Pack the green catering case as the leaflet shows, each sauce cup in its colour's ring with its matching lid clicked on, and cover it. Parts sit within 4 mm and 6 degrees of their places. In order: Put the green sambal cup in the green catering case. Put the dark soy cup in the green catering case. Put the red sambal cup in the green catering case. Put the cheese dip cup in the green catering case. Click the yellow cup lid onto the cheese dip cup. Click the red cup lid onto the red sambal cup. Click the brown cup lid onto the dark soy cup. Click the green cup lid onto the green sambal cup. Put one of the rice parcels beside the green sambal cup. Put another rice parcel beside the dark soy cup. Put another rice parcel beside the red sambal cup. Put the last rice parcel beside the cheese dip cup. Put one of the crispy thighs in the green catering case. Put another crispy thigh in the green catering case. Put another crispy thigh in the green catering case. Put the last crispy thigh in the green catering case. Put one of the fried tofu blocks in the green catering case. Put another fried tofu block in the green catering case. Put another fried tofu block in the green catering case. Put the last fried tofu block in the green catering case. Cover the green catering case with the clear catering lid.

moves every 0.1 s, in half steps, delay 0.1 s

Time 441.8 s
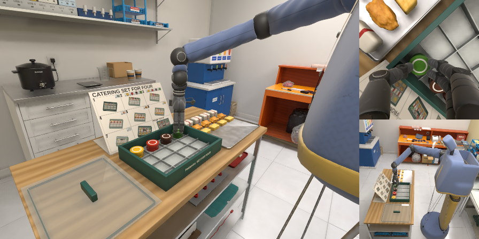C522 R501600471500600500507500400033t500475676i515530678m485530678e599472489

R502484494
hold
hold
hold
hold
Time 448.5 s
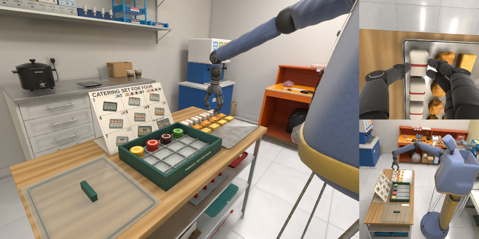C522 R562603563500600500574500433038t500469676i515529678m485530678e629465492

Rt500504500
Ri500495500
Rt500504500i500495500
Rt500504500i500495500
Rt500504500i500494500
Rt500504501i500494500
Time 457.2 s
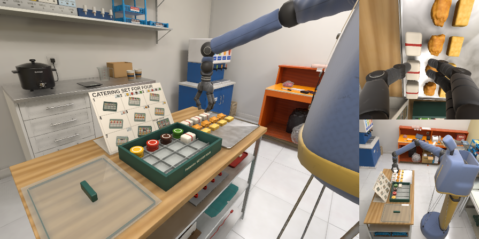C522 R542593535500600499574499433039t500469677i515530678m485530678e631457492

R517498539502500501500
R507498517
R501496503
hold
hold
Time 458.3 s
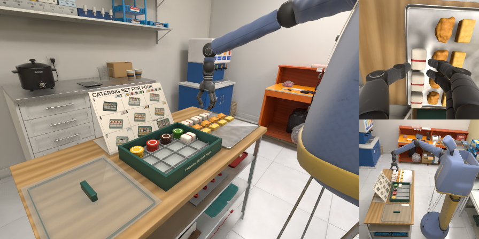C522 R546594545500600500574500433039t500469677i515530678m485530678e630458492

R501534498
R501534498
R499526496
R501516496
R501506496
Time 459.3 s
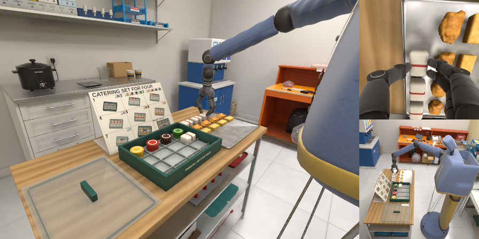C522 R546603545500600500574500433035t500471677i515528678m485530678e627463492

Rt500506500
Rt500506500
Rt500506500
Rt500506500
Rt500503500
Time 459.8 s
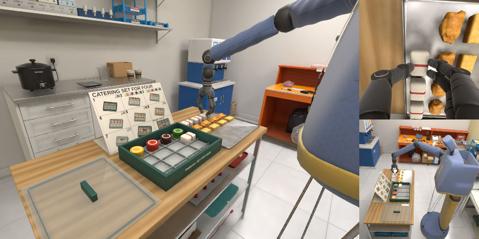C522 R546603545500600500574501433029t500478677i515530678m485530678e627463492

Rt500504498i500496499m500496499
Rt500508496i500493498m500493498
Rt500512495i500490498m500490498
Ri500491498m500491498
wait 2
R503498497
R503496497
R501490496
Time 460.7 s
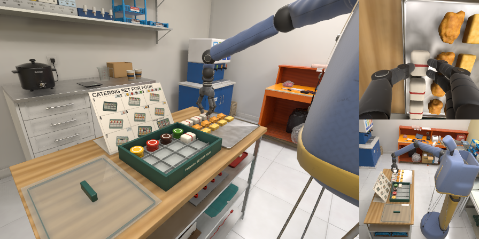C522 R546603545500600500574500433028t500478677i515529678m485529678e627463492

R499482496
R499468496
R501454496
R498434493e501470503
R493420483
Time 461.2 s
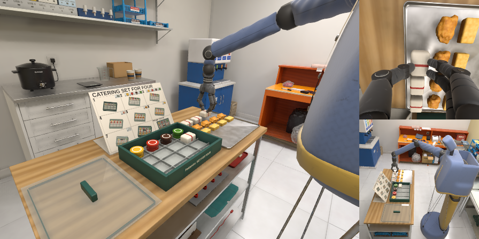C522 R546593545500600500574500433028t500479677i515529678m485529678e630458492

R482428457
R469446430
R459466414
R457486407498498499500
R456496405
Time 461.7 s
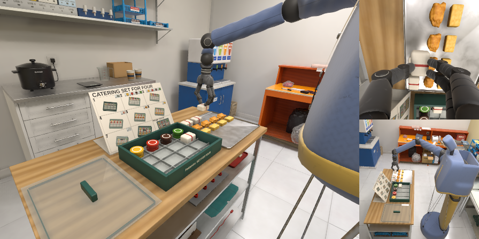C522 R538581526500600501574501433028t500479677i515529678m485529678e633452492

R457496403e475498501
R459498404
R459496404
R458496405
R458496405
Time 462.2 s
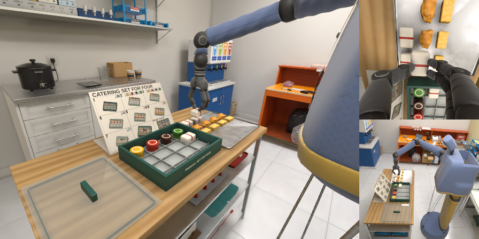C522 R526581500500600500575501433028t500479677i515529678m485529678e626452492

R458496405
R456496405500498500500
R457498403
R458498405
R460496406
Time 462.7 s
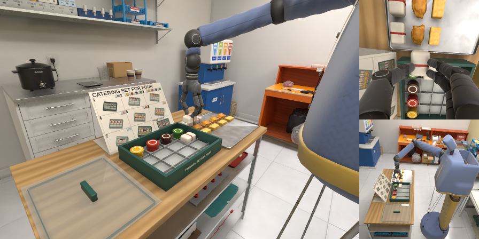C522 R514581474500600501575501434028t500479677i515529678m485529678e613455492

R458496405e435494494
R458496405498498499500e431492491
R458496405e432504489
R462500413e436512489
R468502427
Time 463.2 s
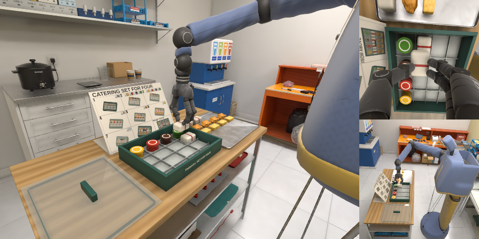C522 R502582449500600500575500434028t500479677i515529678m485529678e594455489

R480512450
R490520472
R497514489
R499502496
R499496496
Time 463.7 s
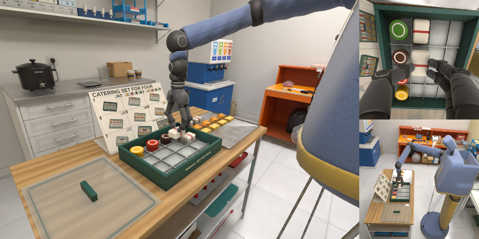C522 R499585442500600500575500434028t500479677i515529678m485529678e589458487

hold
hold
hold
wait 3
R501498498
hold
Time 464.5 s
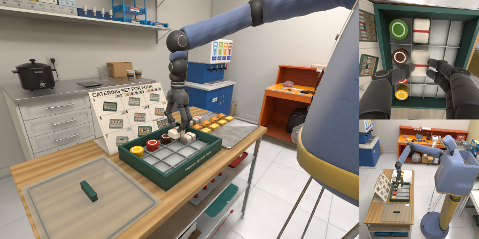C522 R499585442500600500576500434028t500479677i515529678m485529678e589458487

hold
R501496498
hold
R501500496
R501516498
R500534500
R499548497
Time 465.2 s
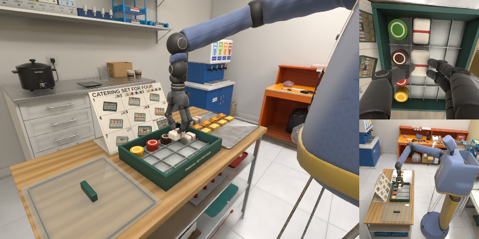C522 R499588442500600500576500435028t500479677i515529678m485529678e589460487

R499554497
R501542498e495526496
R501526498t500511496e495516496
R501510498t500506497i500493498m500493498
Rt500496499i500498499m500498499
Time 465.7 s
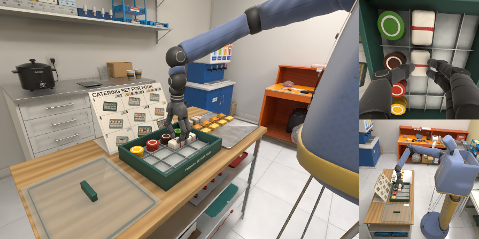C522 R499600443500600500576499434028t500479677i515529678m485529678e586467486

Rt500489500i500502500m500502500
Rt500489500i500503500
hold
hold
hold
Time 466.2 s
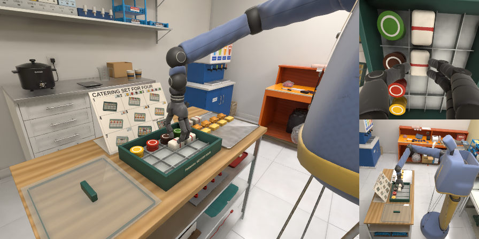C522 R499600443500600500576500434041t500467676i515531678m485531678e587467486

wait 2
R501494496
R501486496
R501472498
R501460503
R509454524t500503500i500498500m500497500
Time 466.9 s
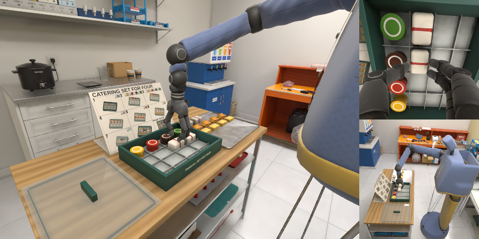C522 R499596443500600500576500435042t500467676i515531678m485531678e587466487

R520458550t500502500i500499500m500499500
R528474573t500504499i500497499m500497499e550474513
R533490590t500500501i500499500m500501500e555484513
R536498595m500501500
R536502593500502500500t500499501i500501501
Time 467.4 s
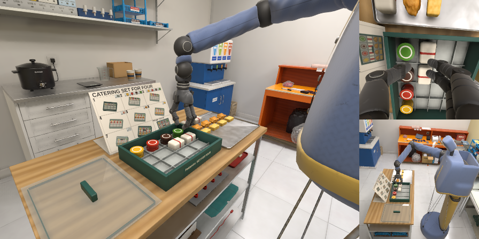C522 R507590464500600499576500435038t500469677i515529678m485529678e603459491

R534502592
R534502592e542496505
R536502593e536496505
R536502593e537498503
R536504593502502501500e535506502
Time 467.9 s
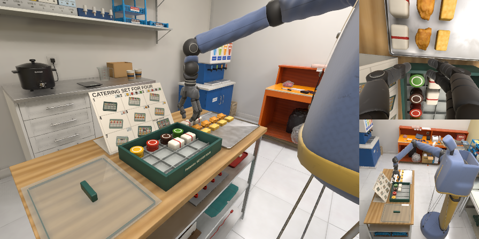C522 R516591488500600499575499434039t500468677i515530678m485530678e613457492

R534498594e524502503
R536502593e518500501
R534500592
R530500585502502501500
R528502571
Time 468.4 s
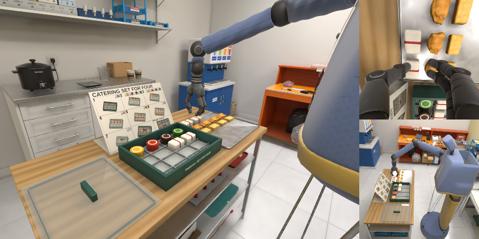C522 R526593515500600499574499433039t500468677i515530678m485530678e621457492

R523500555
R515498538
R507496519503500499500
hold
hold
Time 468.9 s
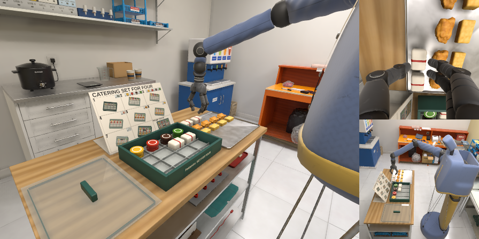C522 R530593527500600499574500433039t500468677i515530678m485530678e622458492

hold
hold
R501510496
R501526496
R501534496
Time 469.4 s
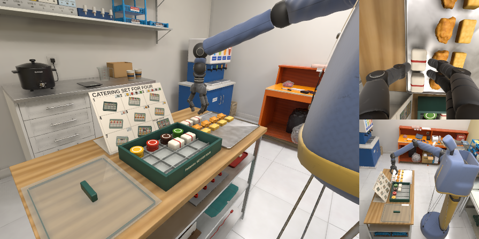C522 R530596527500600500574500433039t500468677i515530678m485530678e621459492

R499532496
R499524496
R501516496
R501506496
R499498496
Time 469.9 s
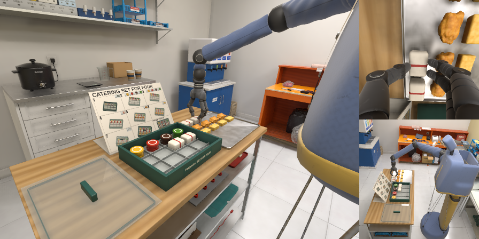C522 R530603527500600500574500433039t500469677i515530678m485530678e620463492

hold
Rt500505500i500495500m500497501
Rt500506500m500496501
Ri500494500m500495500
Rt500506500i500494500m500494500
Rt500506500i500494500m500493500
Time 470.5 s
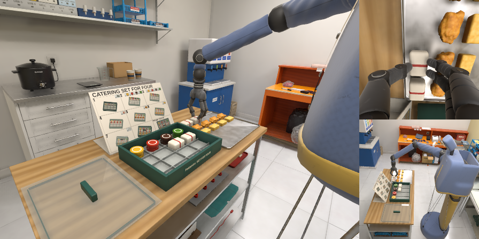C522 R530603527500600500574500433031t500473677i515526678m485527679e620463492

Rt500506500i500494500
Rt500501499i500498499m500493499
Rt500505498i500496498m500496498
Rt500510496i500492497m500492497
Rt500515495i500489496m500489496
Rt500515495
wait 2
R501498498
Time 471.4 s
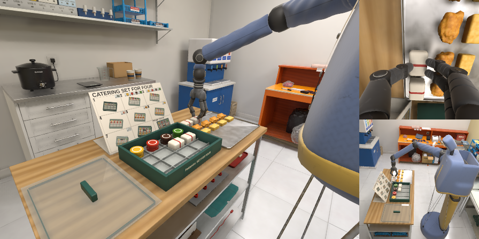C522 R530603527500600500574500433028t500474677i515525679m485525679e620463492

R501496498
R501490498
R501482496
R499466496
R499450496e499476502
R497428489
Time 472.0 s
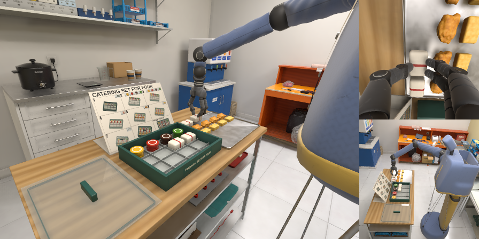C522 R530596527500600500574500433028t500474677i515525679m485525679e621459492

R491416476
R479430447
R465454418
R457474403500498500500
R454490398
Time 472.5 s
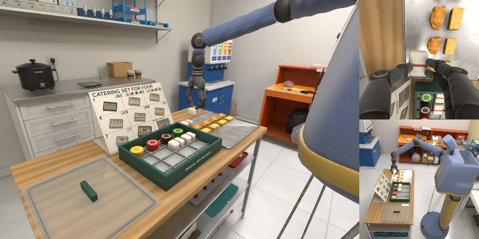C522 R523581511499600501574501433028t500474677i515525679m485525679e622452492

R457498397
R456496398
R457496397
R457498397498498499500e445494496
R457498397e441492494
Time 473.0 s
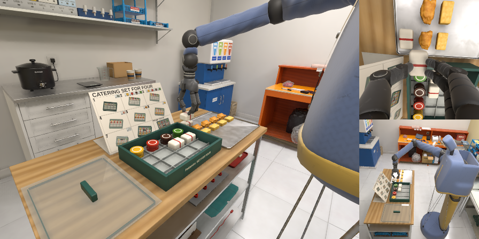C522 R511582482500600501575501434028t500474677i515525679m485525679e611453492

R456494398e444504493
R458496399e444512493
R456496398e436508489
R457498397
R457496397
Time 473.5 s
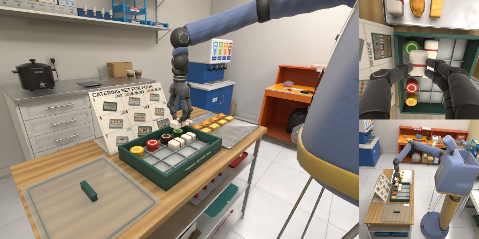C522 R499581455500600500575500434028t500474677i515525679m485525679e593454489

R457496397
R458498399500498500500
R460500406e426510475
R465504418
R476512442
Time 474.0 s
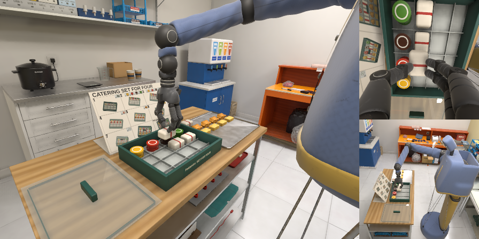C522 R487582429500600500576500434028t500474677i515525679m485525679e572457482

R487520467
R496514486
R499502496
hold
hold
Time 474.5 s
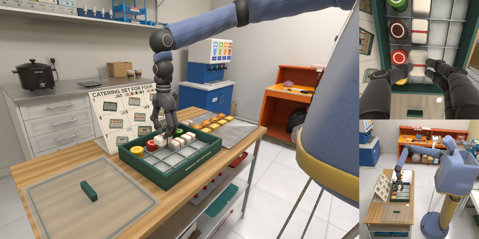C522 R486586425500600500576500435028t500474677i515525679m485525679e569460481

hold
R499516497
R499536497
R501550496
R501552496
R501542498
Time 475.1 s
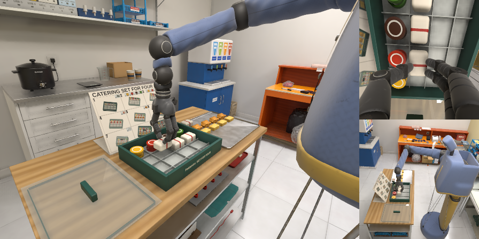C522 R485594424500600500576500435028t500474677i515525679m485525679e568467480

R501528496e497514497
R501510498t500510496i500493497m500492497e500502500
Rt500501499i500499499m500499499e504504501
Rt500495499i500504499m500504499
Rt500494500i500505500m500505500
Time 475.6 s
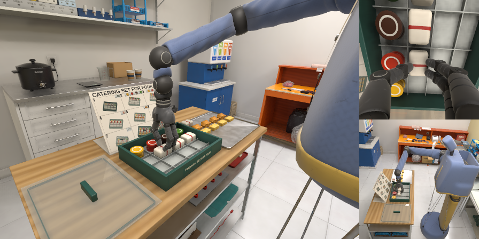C522 R485600424500600500576500435028t500474677i515525678m485525678e568469479

Rm500505500
Rt500498500m500502500
hold
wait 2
R499494496
R499488496
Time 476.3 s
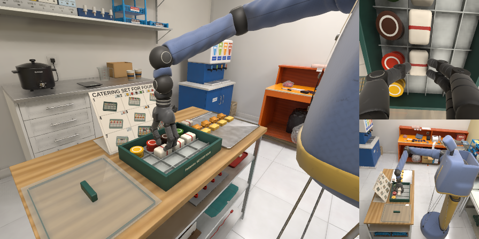C522 R485600425500600500576500435038t500469677i515529678m485529678e568469479

R501472498
R503458503m500501500
R511454526
R520460550
R527476575500502500500
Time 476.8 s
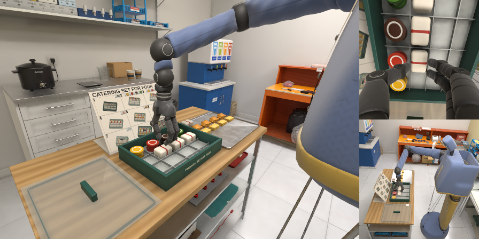C522 R486592427500600500576500435038t500469677i515529678m485530678e571464481

R531492589e560482523
R532500594
R532500594
R532502594501502498500
R532502592
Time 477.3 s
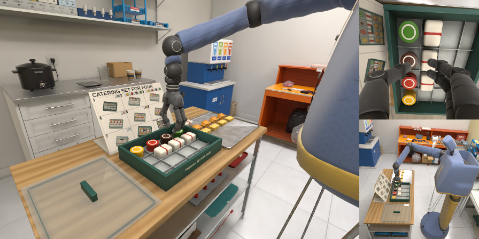C522 R495590452500600500575500434038t500469677i515529678m485530678e587460487

R532500592
R534500594e547496510
R534502594e541496509
R534502594e540496506
R534502592502502501500e534498506
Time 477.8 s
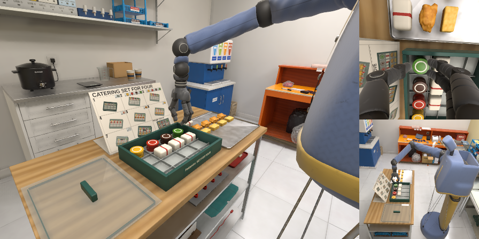C522 R505592482500600500575499433038t500469677i515529678m485530678e603458491

R530500591
R529502582
R523496574
R520500556
R515498538
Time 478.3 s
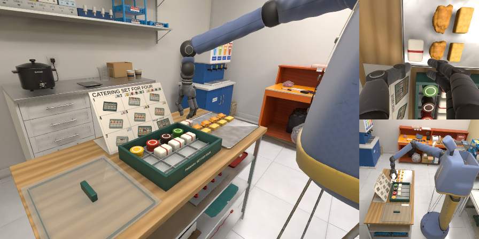C522 R513593505500600500574500433038t500469677i515529678m485530678e610458491

R509498518
hold
R499496496
R499496497500502500500
hold
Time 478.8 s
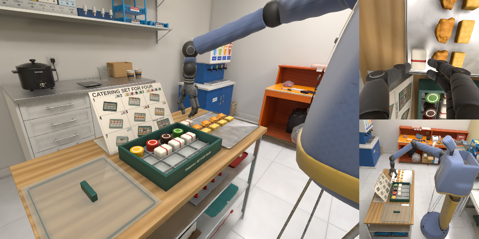C522 R514593509500600500574500433038t500469677i515530678m485530678e611458492

R501496496500500500500
R499496496
hold
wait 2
R501510496
R501526496
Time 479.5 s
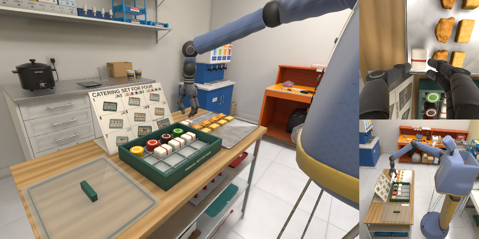C522 R514593509500600500574500432038t500469677i515530678m485530678e611458492

R501534496
R499536497e482518497
R499526497e489514496
R501516496
R503508497
